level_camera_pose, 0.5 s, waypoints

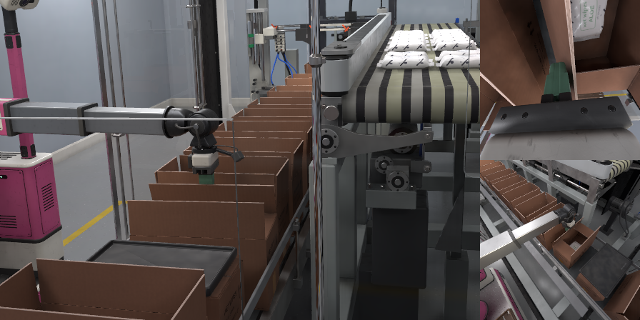R -118 523 1701, 0 100 1, -20 1 -98, 0. Camera 801, -1 26 97, 100 5 0
R471631675500600501480501402000

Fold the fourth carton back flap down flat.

R468644665500600500481500402000
